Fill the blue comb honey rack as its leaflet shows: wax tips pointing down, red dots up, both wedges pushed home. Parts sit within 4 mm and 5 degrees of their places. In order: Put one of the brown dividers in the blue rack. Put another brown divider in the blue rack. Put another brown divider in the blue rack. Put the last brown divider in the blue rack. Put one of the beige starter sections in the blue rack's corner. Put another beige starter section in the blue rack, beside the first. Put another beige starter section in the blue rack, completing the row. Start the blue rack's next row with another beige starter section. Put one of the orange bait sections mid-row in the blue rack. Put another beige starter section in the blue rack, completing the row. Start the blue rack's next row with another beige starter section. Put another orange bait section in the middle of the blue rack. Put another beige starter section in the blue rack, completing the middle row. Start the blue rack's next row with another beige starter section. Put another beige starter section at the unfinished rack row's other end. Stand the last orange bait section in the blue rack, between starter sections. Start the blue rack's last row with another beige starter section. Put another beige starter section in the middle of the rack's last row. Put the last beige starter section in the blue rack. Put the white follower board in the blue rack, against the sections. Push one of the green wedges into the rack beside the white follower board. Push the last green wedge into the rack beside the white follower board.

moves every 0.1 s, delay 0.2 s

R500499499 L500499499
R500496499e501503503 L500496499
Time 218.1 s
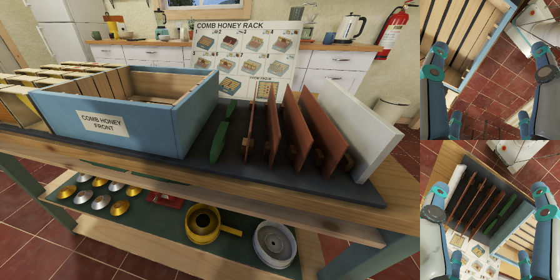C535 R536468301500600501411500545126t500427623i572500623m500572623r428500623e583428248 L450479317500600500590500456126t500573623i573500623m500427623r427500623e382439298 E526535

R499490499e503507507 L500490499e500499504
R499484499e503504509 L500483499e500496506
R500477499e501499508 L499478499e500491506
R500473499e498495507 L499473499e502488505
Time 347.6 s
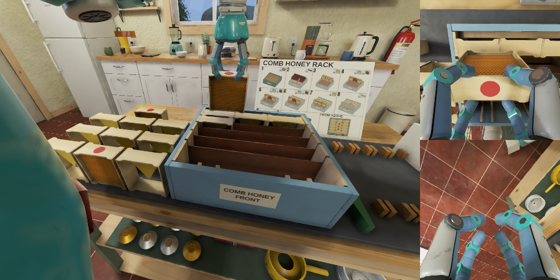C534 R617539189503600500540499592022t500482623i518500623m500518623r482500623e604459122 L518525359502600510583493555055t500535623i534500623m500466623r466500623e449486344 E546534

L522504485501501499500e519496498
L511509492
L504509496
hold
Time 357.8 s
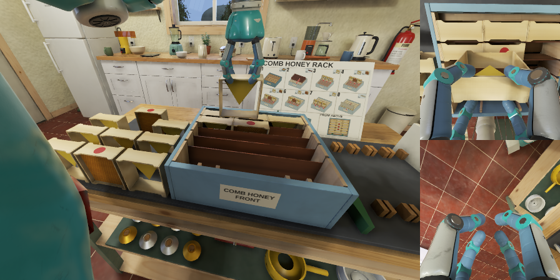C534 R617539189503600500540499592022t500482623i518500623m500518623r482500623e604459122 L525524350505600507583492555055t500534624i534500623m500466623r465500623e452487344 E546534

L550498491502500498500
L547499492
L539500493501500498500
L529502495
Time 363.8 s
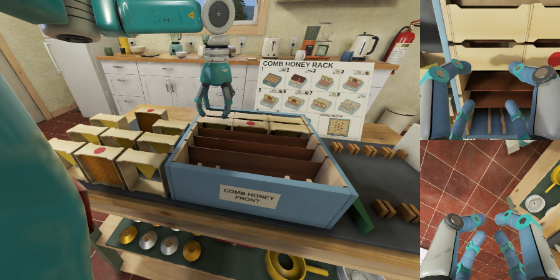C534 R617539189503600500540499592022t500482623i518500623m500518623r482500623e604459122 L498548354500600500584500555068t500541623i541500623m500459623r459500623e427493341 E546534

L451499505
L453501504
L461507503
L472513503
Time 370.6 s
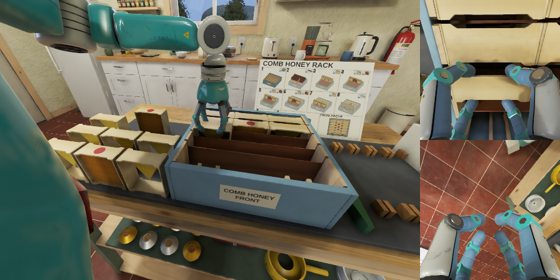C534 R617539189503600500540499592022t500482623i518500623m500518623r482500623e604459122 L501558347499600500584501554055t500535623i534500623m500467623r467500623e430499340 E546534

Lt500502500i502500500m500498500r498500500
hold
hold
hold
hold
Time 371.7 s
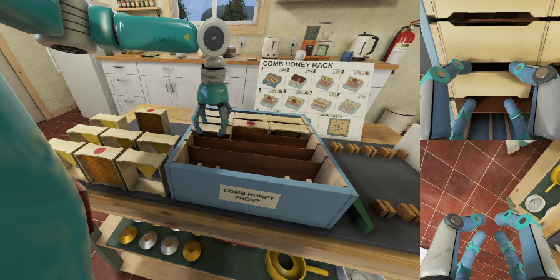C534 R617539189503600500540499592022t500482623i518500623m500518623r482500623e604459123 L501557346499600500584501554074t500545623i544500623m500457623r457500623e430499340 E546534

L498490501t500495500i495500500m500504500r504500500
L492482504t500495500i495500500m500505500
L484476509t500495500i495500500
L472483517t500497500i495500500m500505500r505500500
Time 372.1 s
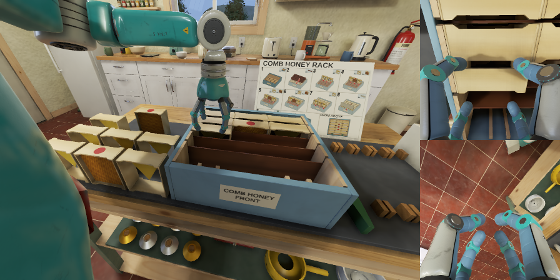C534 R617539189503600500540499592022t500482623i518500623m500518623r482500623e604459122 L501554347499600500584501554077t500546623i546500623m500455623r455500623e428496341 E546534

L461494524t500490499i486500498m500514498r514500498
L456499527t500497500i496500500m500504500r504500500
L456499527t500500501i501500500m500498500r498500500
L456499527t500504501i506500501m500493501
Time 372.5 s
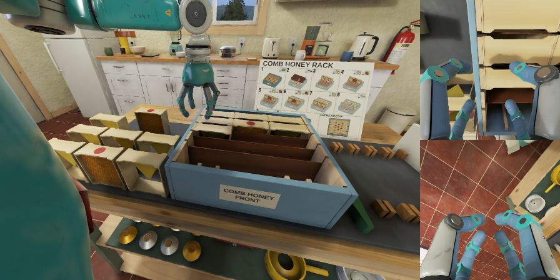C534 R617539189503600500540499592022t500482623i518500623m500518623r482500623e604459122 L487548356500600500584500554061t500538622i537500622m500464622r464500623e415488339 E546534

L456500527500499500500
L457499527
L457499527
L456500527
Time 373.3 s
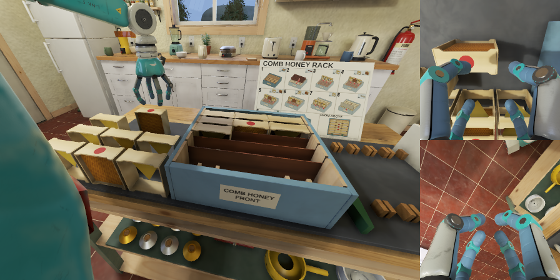C534 R617539189503600500540499592022t500482623i518500623m500518623r482500623e604459123 L450549380500600500584500555068t500541623i541500623m500459623r460500623e399475332 E546534

L494515503
L499509500
L500502500
hold
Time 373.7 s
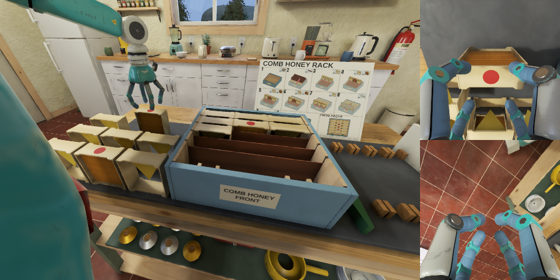C534 R617539189503600500540499592022t500482623i518500623m500518623r482500623e604459123 L444556383500600500584501555068t500541623i541500623m500459623r460500623e399478332 E546534

hold
L500501499
L501504500
L501508500
L500509500
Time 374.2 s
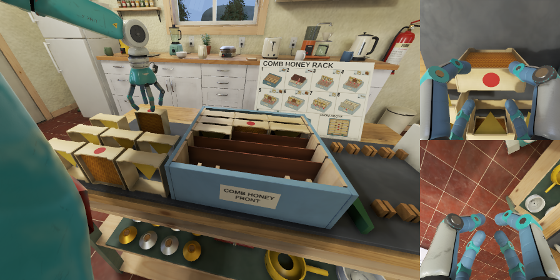C534 R617539189503600500540499592022t500482623i518500623m500518623r482500623e604459123 L444557383499600500584501555068t500541623i541500623m500459623r460500623e399479332 E546534

L500508499
L500505499
hold
L499500500
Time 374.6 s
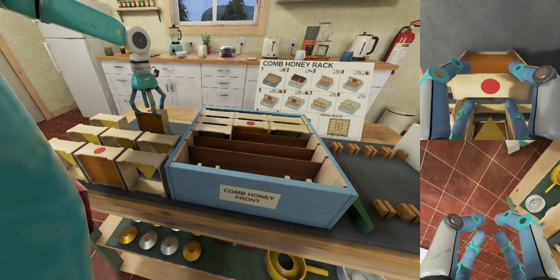C534 R617539189503600500540499592022t500482623i518500623m500518623r482500623e604459122 L445561383499600500584501555068t500541623i541500623m500459623r460500623e400482332 E546534

Lt500495500i496500500m500504500r504500500
Lt500492500i492500500m500507500r507500500
Lt500496499i494500499m500506499r506500499
Lt500497500i498500500m500503500r502500500
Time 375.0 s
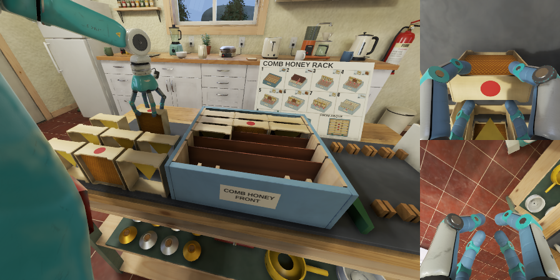C534 R617539189503600500540499592022t500482623i518500623m500518623r482500623e604459123 L444561383499600500584501555065t500539623i540500623m500460623r461500623e400482332 E546534

Lt500498500i495500500m500505500r501500500
Lt500499500i498500500m500502500r501500500
L500497499t500497499i495500499m500505499r505500499
L500490500t500497499r506500499
L500481500
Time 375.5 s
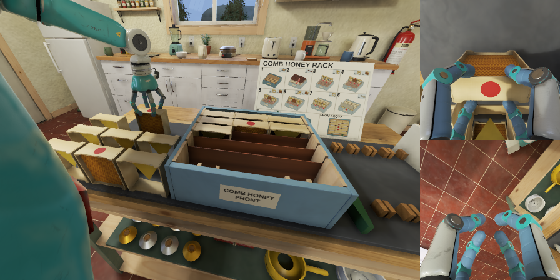C534 R617539189503600500540499592022t500482623i518500623m500518623r482500623e604459123 L444561383499600500584501555056t500535623i535500623m500465623r464500623e400482332 E546534

L500466500
L499453500r504500499
L500447500
L502448499
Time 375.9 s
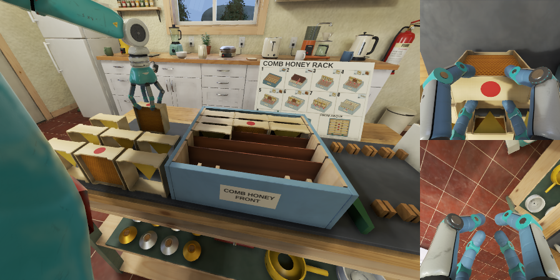C534 R617539189503600500540499592022t500482623i518500623m500518623r482500623e604459122 L444550383500600500584500555055t500534623i534500623m500466623r466500623e398473331 E546534

L509453495500500499500
L519459490
L532476482501500500500
L542491477502500500500
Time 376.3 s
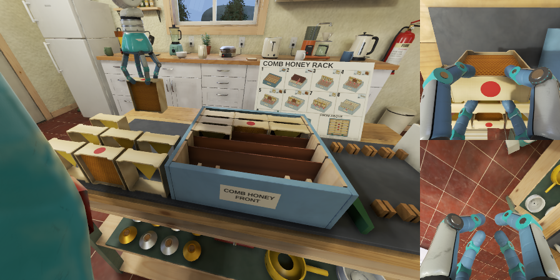C534 R617539189503600500540499592022t500482623i518500623m500518623r482500623e604459123 L447529381500600500584499555055t500534623i534500623m500466623r466500623e398464330 E546534

L546498475502500500500
L547499475502500499500
L546499475
L546499474501500499500
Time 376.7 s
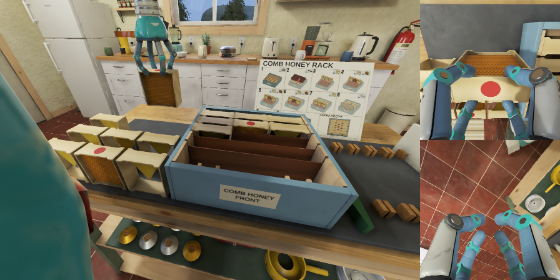C534 R617539189503600500540499592022t500482623i518500623m500518623r482500623e604459122 L466525371500600503584498555055t500534623i534500623m500466623r466500623e404470335 E546534

L546499474502500499500
L546499474502500500500
L546498474502500500500
L546498475502500499500
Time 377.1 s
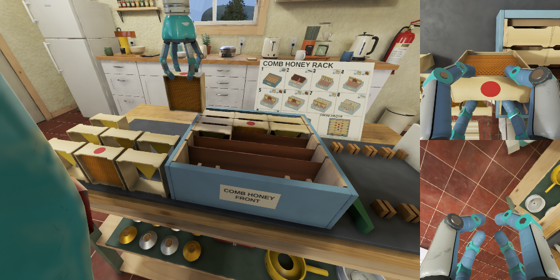C534 R617539189503600500540499592022t500482623i518500623m500518623r482500623e604459122 L486525360501600506583496555055t500534623i534500623m500466623r466500623e418479341 E546534

L546499475502500499500
L546499474502500499500
L546499474502500499500e548505503
L544499475502500500500e546498501
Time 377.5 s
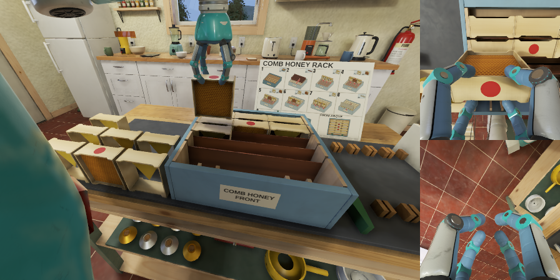C534 R617539189503600500540499592022t500482623i518500623m500518623r482500623e604459122 L507525349502600509583494555055t500534623i534500623m500466623r466500623e438486344 E546534

L536500479e538498499
L527502484501500499500
L515507491
L507510496
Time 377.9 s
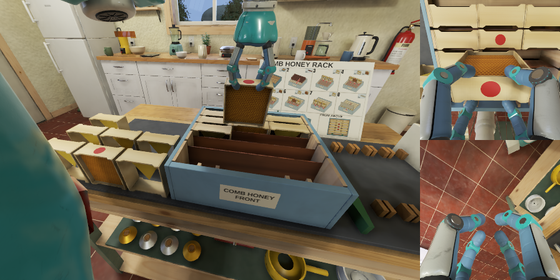C534 R616539189503600500540499592022t500482623i518500623m500518623r482500623e604459122 L525526340502599511583492555055t500534623i534500623m500466623r466500623e455485344 E546534

L502507498
hold
hold
hold
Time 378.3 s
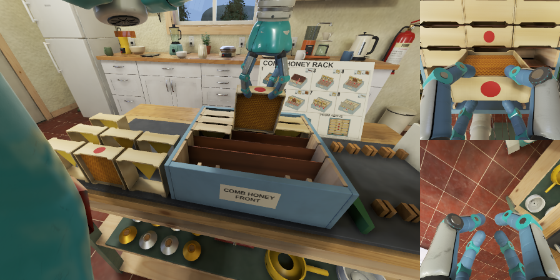C534 R617539189503600500540499592022t500482623i518500623m500518623r482500623e604459122 L528529338502599511583492555055t500534623i534500623m500466623r466500623e457487343 E546534

L499498500500501500500
L499499500
L500503499
L499508499500500501500
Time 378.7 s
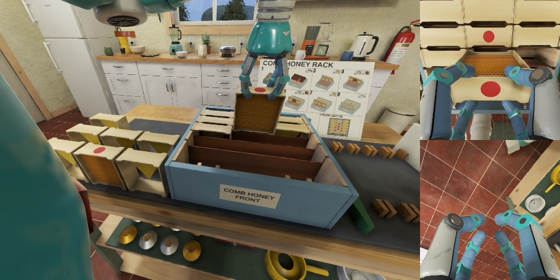C534 R617539189503600500540499592022t500482623i518500623m500518623r482500623e604459122 L528529338503599511584492554055t500534623i534500623m500466623r466500622e456487343 E546534

L499511501
L498511502
L497510501
L497508500
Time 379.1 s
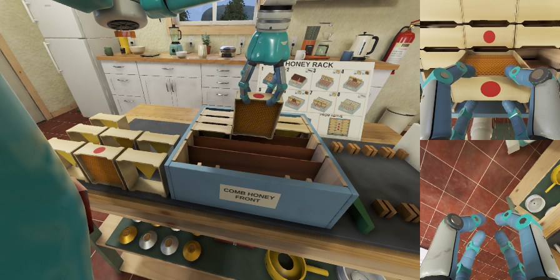C534 R617539189503600500540499592022t500482623i518500623m500518623r482500623e604459122 L528534338502599511584493554055t500534623i534500623m500466623r466500623e456489343 E546534

L498505499499500500500
L499502499497500500500
L500502502495500501500
L501504506493500501500
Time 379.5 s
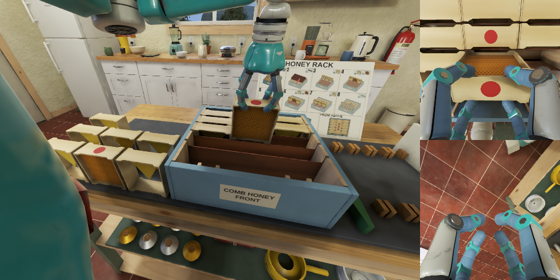C534 R617539189503600500540499592022t500482623i518500623m500518623r482500623e604459122 L527537338502600509584494554055t500534623i534500623m500466623r466500622e455491343 E546534

L501508507493500501500
L501513506495500501500
L500523502
L500532500
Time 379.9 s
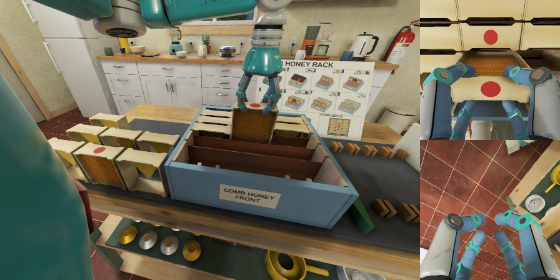C534 R617539189503600500540499592022t500482623i518500623m500518623r482500623e604459122 L528541341500600500584500555055t500534623i534500623m500466623r466500622e456493342 E546534

L499533499
L499529500
L499519499
L499509499t500498500i497500500m499503499r502500500
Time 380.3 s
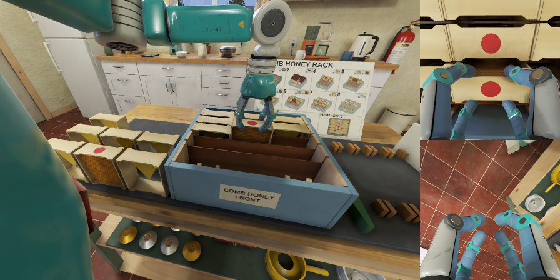C534 R617539189503600500540499592022t500482623i518500623m500518623r482500623e604459122 L528556341499600499584501555055t500534623i534500623m500466623r466500622e456499340 E546534

Lt500499500i499500500m500501500r501500500
Lt500501500i501500500m500499500r499500500
Lt500502500i502500500m500498500r498500500
Lm500498500
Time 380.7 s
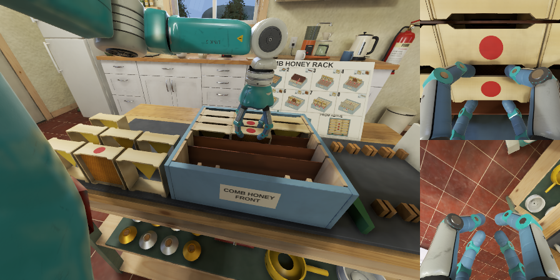C534 R617539189503600500540499592022t500482623i518500623m500518623r482500623e604459122 L528558341500600499584501555056t500535623i535500623m500466623r465500623e456501340 E546534

hold
hold
hold
hold
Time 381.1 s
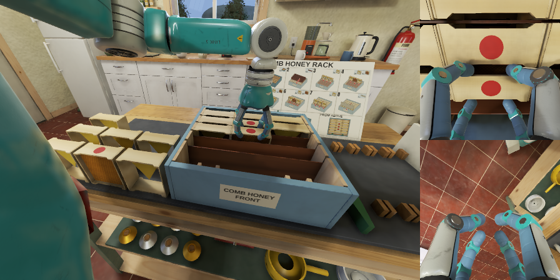C534 R617539189503600500540499592022t500482623i518500623m500518623r482500623e604459122 L528558341500600499584501555060t500537623i536500623m500464623r464500623e456501340 E546534

L500490499t500504500i504500500m500495500r496500500
L497481499
L485474499i504500500r496500500
L470473498
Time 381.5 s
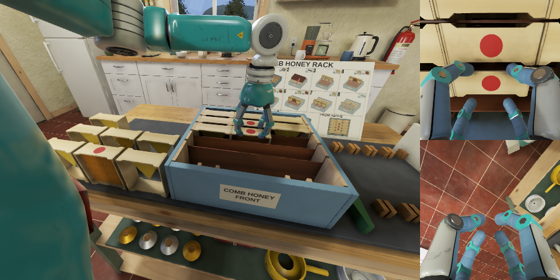C534 R617539189503600500540499592022t500482623i518500623m500518623r482500623e604459122 L527555341500600500584501555065t500539623i539500623m500461623r462500623e455499341 E546534

L456483497
L448494496
L446499496
L446500496
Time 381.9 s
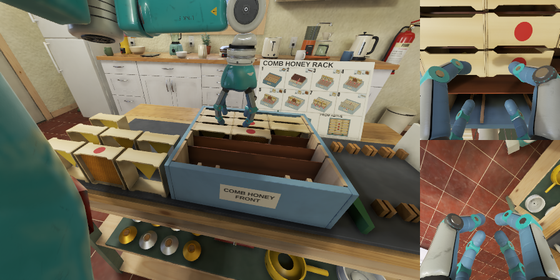C534 R617539189503600500540499592022t500482623i518500623m500518623r482500623e604459122 L510547340500600500584500555068t500541623i540500623m500459623r460500623e438493343 E546534

L446499496
L446499496500499500500
L446499496
L448500496
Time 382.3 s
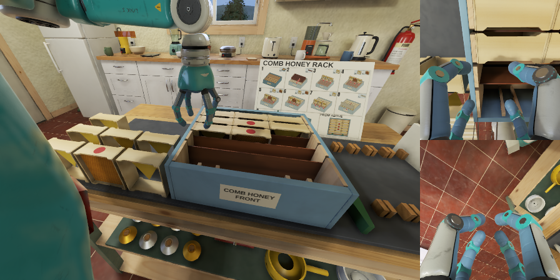C534 R617539189503600500540499592022t500482623i518500623m500518623r482500623e604459122 L486548338500600500583500555068t500541623i541500623m500459623r460500623e414485339 E546534

L456505497
L467511498
L481515498
L492516499
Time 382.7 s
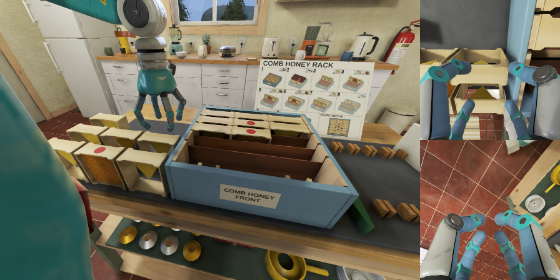C534 R617539189503600500540499592022t500482623i518500623m500518623r482500623e604459123 L467551337500600500583500555068t500541623i541500623m500459623r460500623e399472332 E546534

L498510500
L499503500
hold
hold
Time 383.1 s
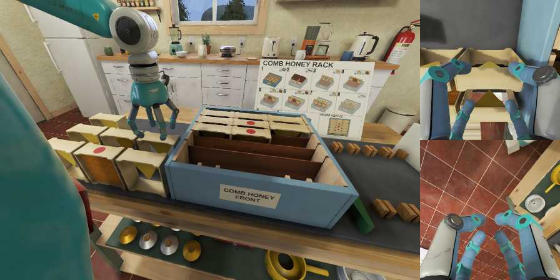C534 R617539189503600500540499592022t500482623i518500623m500518623r482500623e604459122 L465555337500600500583500555068t500541623i541500623m500459623r460500623e398473331 E546534

L499501500
L499504500
L499509499
L499511499
L500509499
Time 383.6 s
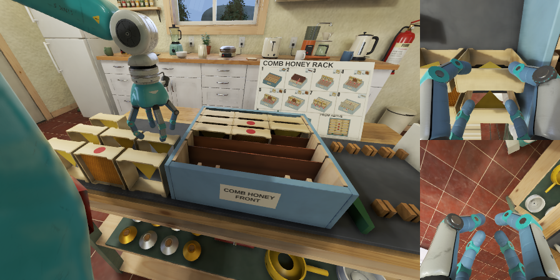C534 R617539189503600500540499592022t500482623i518500623m500518623r482500623e604459122 L464557337500600500583500555068t500541623i541500623m500459623r460500623e399475331 E546534

L500506500
L499503500
hold
hold
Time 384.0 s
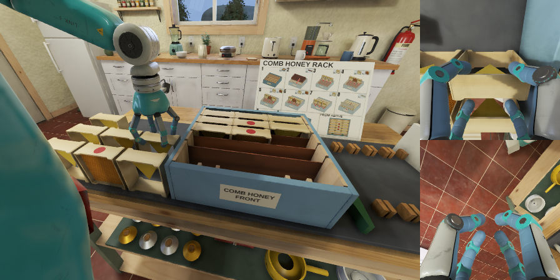C534 R617539189503600500540499592022t500482623i518500623m500518623r482500623e604459122 L464561337500600500583500555068t500541623i541500623m500459623r460500623e399477332 E546534

Lt500496500i496500500m500504500r504500500
Lt500492500i493500500m500508500r507500500
Lt500497500i496500500m500504500r503500500
Lt500497500m500502500r502500500
Lt500495500i495500500m500505500r504500500
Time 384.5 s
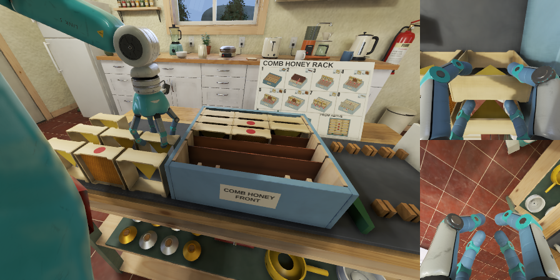C534 R617539189503600500540499592022t500482623i518500623m500518623r482500623e604459122 L464561337500600500583500555059t500536623i537500623m500463623r463500623e399477331 E546534

hold
Lt500499500r499500500
Lt500497499i497500499r503500499
L500498500m500503499
L500491500
L500482500
